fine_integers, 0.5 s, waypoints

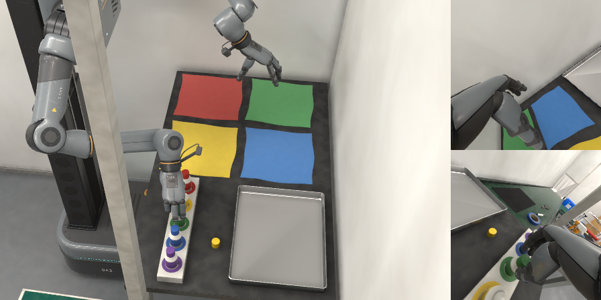R 390 -438 107, 1 -1 -100, 17 -99 1, 37, tips 17 20 124, 26 73 125, 6 73 124, -13 40 66. L 602 -75 345, 0 0 -100, -100 0 0, 96, tips 17 13 122, 29 -106 123, 6 -107 125, -18 -107 121. Base. Camera 587 -1446 1492, -4 68 -74, 100 9 2
38975,-43761,10661,31234,2703,179,3653,1677,2031,12366,2592,7324,12485,560,7344,12414,-1313,4046,6626,60189,-7532,34456,22214,-22213,-7,9600,1684,1261,12197,2906,-10595,12350,560,-10687,12460,-1799,-10704,12098,0,0,0

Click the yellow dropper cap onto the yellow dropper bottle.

39332,-43878,13439,31234,2703,179,3652,1681,1996,12364,2611,7363,12483,560,7328,12412,-1331,4042,6566,60182,-7517,34460,22215,-22213,-4,9600,1684,1261,12197,2906,-10595,12350,560,-10687,12460,-1799,-10704,12098,0,-1,0
